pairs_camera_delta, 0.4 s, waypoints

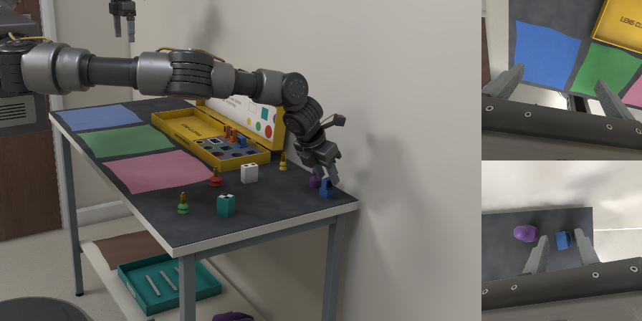R 222 41 1499, 37 70 61, 63 30 -72, 40. L -400 -429 2021, -2 93 36, 53 32 -78, 110. Base. Camera 1436, 2 -93 -36

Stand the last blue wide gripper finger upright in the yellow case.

R: position x=+0 y=+11 z=+4 rotation rx=-0.2 ry=+0.5 rz=+0.5 | L: position x=+0 y=+0 z=+0 | base forward=+0 left=+0 turn_left=+0.0
